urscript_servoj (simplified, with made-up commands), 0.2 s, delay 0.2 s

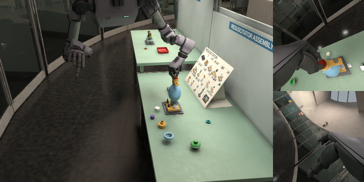R joints -20 14 135 -23 -35 16, 450 -343 472, 69 -31 -65, 71 12 69, 96, tips 15 -12 123, 26 105 124, 5 106 125, -16 106 122, -40 102 103. L joints -16 36 125 63 -94 -71, 290 312 258, 1 14 -99, 8 99 14, 6, tips 15 -34 124, 21 -57 125, 5 -53 125, -12 -43 56, -28 -40 51. Torso joints 645. Base. Camera 1580 -519 916, -82 35 -45, 40 92 -2
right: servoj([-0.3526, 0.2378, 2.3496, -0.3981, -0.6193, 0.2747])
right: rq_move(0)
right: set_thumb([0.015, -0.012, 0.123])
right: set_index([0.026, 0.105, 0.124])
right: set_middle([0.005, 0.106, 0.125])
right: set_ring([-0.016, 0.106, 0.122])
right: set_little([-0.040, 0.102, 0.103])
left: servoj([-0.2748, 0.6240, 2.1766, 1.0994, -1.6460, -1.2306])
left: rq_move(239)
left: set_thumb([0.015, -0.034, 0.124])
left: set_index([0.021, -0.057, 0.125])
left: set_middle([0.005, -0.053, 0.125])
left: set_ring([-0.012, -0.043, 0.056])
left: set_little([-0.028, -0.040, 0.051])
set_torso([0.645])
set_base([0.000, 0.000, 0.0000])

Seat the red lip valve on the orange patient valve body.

right: servoj([-0.3540, 0.2418, 2.3496, -0.3993, -0.6194, 0.2795])
left: servoj([-0.2968, 0.7516, 2.1022, 1.3291, -1.4924, -1.2916])
left: rq_move(255)
left: set_thumb([0.017, -0.042, 0.122])
left: set_index([0.020, -0.050, 0.123])
left: set_middle([0.005, -0.052, 0.125])
left: set_ring([-0.012, -0.043, 0.055])
left: set_little([-0.027, -0.040, 0.051])
